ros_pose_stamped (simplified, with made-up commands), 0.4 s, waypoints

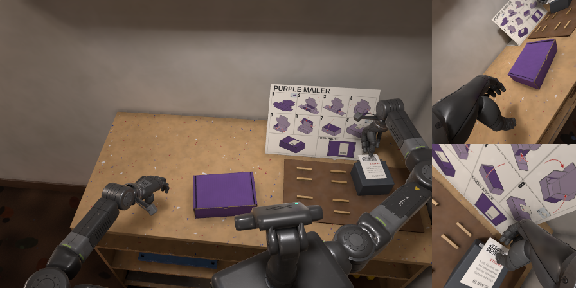R 383 -631 106, -48 18 -86, 80 -31 -52, 27, tips 15 26 124, 21 67 125, 4 68 125, -13 68 122, -28 70 109. L 477 187 174, 5 -7 -100, -60 80 -9, 66, tips 15 -7 125, 21 -87 125, 4 -87 126, -12 -88 122, -27 -89 109. Base. Camera -204 203 1241, 60 -21 -77, -39 -92 -5
right_pose: {position: {x: 0.3825, y: -0.6312, z: 0.1058}, orientation: {x: -0.793, y: -0.546, z: 0.153, w: 0.221}}
right_gripper: {position: 0.0265}
right_thumb: {thumb_x: 0.0151, thumb_y: 0.0260, thumb_z: 0.1241}
right_index: {index_x: 0.0208, index_y: 0.0672, index_z: 0.1251}
right_middle: {middle_x: 0.0043, middle_y: 0.0678, middle_z: 0.1249}
right_ring: {ring_x: -0.0127, ring_y: 0.0676, ring_z: 0.1217}
right_little: {little_x: -0.0277, little_y: 0.0699, little_z: 0.1093}
left_pose: {position: {x: 0.4773, y: 0.1869, z: 0.1738}, orientation: {x: -0.316, y: 0.948, z: -0.042, w: 0.013}}
left_gripper: {position: 0.0655}
left_thumb: {thumb_x: 0.0151, thumb_y: -0.0068, thumb_z: 0.1246}
left_index: {index_x: 0.0209, index_y: -0.0871, index_z: 0.1251}
left_middle: {middle_x: 0.0041, middle_y: -0.0874, middle_z: 0.1256}
left_ring: {ring_x: -0.0124, ring_y: -0.0877, ring_z: 0.1219}
left_little: {little_x: -0.0274, little_y: -0.0895, little_z: 0.1091}
base: {forward: 0.0000, left: 0.0000, turn_left: 0.000}

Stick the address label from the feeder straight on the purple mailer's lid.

right_pose: {position: {x: 0.3794, y: -0.6307, z: 0.0868}, orientation: {x: -0.780, y: -0.537, z: 0.184, w: 0.266}}
right_gripper: {position: 0.0270}
right_thumb: {thumb_x: 0.0151, thumb_y: 0.0255, thumb_z: 0.1241}
right_index: {index_x: 0.0207, index_y: 0.0674, index_z: 0.1249}
right_little: {little_x: -0.0276, little_y: 0.0698, little_z: 0.1093}
left_pose: {position: {x: 0.4773, y: 0.1869, z: 0.1739}, orientation: {x: -0.316, y: 0.948, z: -0.043, w: 0.013}}
left_gripper: {position: 0.0658}
left_thumb: {thumb_x: 0.0152, thumb_y: -0.0065, thumb_z: 0.1246}
left_index: {index_x: 0.0209, index_y: -0.0868, index_z: 0.1251}
left_middle: {middle_x: 0.0040, middle_y: -0.0876, middle_z: 0.1256}
left_ring: {ring_x: -0.0123, ring_y: -0.0874, ring_z: 0.1219}
left_little: {little_x: -0.0273, little_y: -0.0890, little_z: 0.1091}
base: {forward: 0.0000, left: 0.0003, turn_left: 0.000}
